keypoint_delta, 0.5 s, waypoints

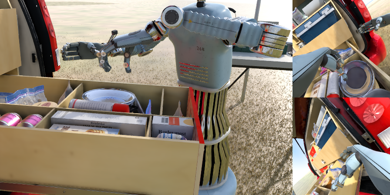R -265 238 1221, 20 10 -97, -97 -11 -21, 108, tips 16 23 126, 25 155 127, 7 155 127, -11 156 122, -28 156 103. L -82 229 946, -4 99 10, 100 5 -8, 50, tips 16 -56 128, 25 -122 127, 6 -123 127, -11 -123 122, -28 -125 106. Camera 491, 2 33 94, 100 -5 0

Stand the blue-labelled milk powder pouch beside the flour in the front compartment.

R500500500500500501500500500m500500500 L326522572497498516506499515t500501500i500500500m500500500r500500500l500500500
